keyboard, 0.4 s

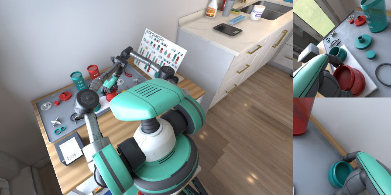R -235 763 975, 0 100 1, -80 -1 61, 90, tips 15 -6 124, 24 99 126, 6 99 125, -10 40 66, -22 39 60. L -249 704 672, 1 100 1, 84 -1 54, 66, tips 15 -7 124, 24 -88 126, 6 -88 125, -10 -40 63, -21 -39 57. Base. Camera 786, -1 75 66, 100 2 0

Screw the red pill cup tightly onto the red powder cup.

R> z5 L> f7 x15 thumb 0 -3 -2 index 0 4 -1 middle 0 4 -1 ring 0 0 -4 little 0 0 -3
